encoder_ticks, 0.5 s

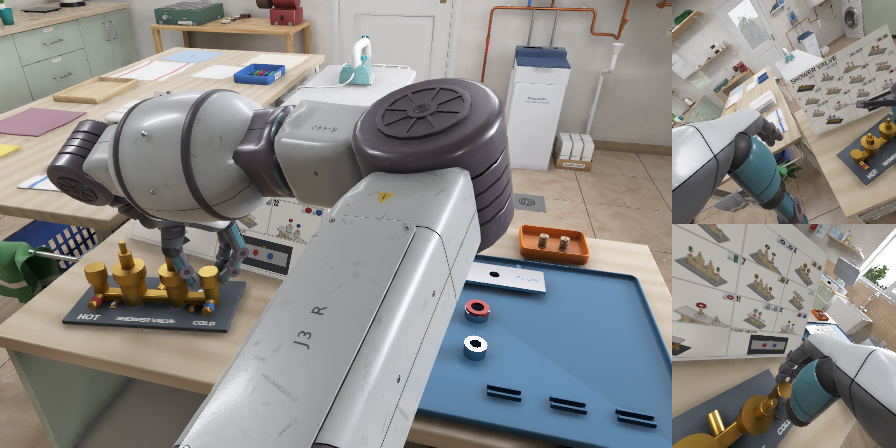R joints 145 19 -105 102 77 -102 130, 750 5 73, 0 0 -100, 62 -78 0, 24, tips 21 35 153, 34 79 155, 8 80 155. L joints 132 67 -57 113 81 -98 42, 674 349 314, 0 0 -100, -100 0 0, 119, tips 21 14 152, 30 -130 154, 6 -130 154. Torso joints 273. Camera 165 -341 547, 84 19 -51, 22 -98 -1
3697,2268,851,3210,2926,883,3529,24,21,35,153,34,79,155,8,80,155,3553,2806,1400,3336,2965,930,2530,119,21,14,152,30,-130,154,6,-130,154,273

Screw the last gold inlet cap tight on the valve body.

3705,2329,849,3282,2842,1009,3323,30,22,33,153,35,83,154,8,84,154,3554,2805,1401,3336,2965,929,2531,119,21,14,152,30,-130,154,6,-130,154,273
